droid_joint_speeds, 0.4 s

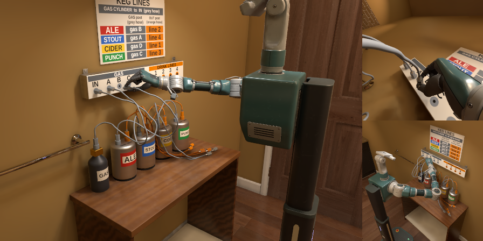R joints 68 49 -68 95 23 6 29, 682 -44 452, 78 48 -40, 7 57 82, 5, tips 16 32 124, 17 60 125, 7 45 61, -10 43 55, -22 43 50. Torso joints 785. Base. Camera -152 961 727, 46 -83 -32, -87 -49 1

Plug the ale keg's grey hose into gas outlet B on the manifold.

[0.00, -0.01, 0.00, -0.01, 0.00, 0.00, 0.00, 1.00, 0.000, 0.000, 0.000, 0.000, 0.000, 0.000, 0.000, 0.000, 0.003, 0.000, 0.000, 0.000, 0.000, 0.000, 0.000, 0.000, 0.000, 0.000, 0.000]
